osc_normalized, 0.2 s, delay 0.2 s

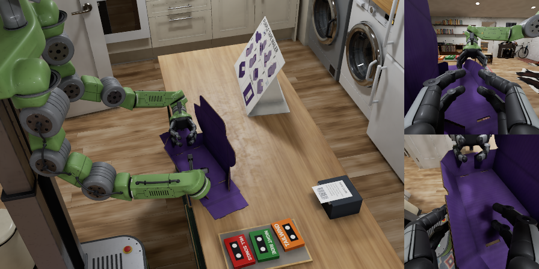R 475 -74 908, 2 77 -64, 100 -3 0, 78, tips 18 -47 146, 18 47 147, -18 47 147, -18 -47 147. L 483 84 956, -3 -100 -6, -100 3 -2, 22, tips 19 19 146, 18 -19 147, -18 -20 147, -18 19 147. Base. Camera 366 -1218 2112, 11 75 -66, 98 -19 -5

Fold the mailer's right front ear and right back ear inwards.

[-0.004, -0.092, -0.003, 0.000, 0.000, 0.000, 0.20, 0.000, 0.079, -0.005, 0.000, -0.119, -0.012, 0.000, -0.113, -0.012, 0.000, 0.116, -0.012, 0.000, 0.000, 0.000, 0.000, 0.000, 0.000, 0.65, 0.000, 0.000, 0.000, 0.000, 0.000, 0.000, 0.000, 0.000, 0.000, 0.000, 0.000, 0.000, 0.000, 0.000, 0.000]
